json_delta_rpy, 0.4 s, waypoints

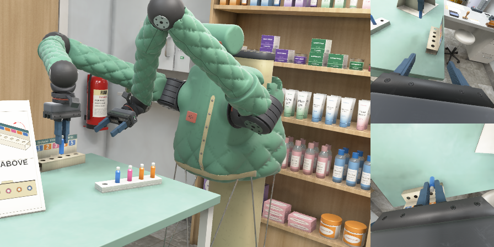R 745 -42 117, 0 1 -100, 99 14 1, 14. L 500 -156 100, 88 12 -46, 14 -99 -1, 80. Camera 1449 1196 467, -70 -69 -19, -71 70 8

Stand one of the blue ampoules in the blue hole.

{"right": {"position": {"x": 17.0, "y": -77.3, "z": -30.4}, "rotation": {"roll": -0.2, "pitch": 0.4, "yaw": -0.3}, "grip": 0.09}, "left": {"position": {"x": 0.1, "y": -1.0, "z": -0.4}, "rotation": {"roll": -0.1, "pitch": 0.1, "yaw": 0.1}}}
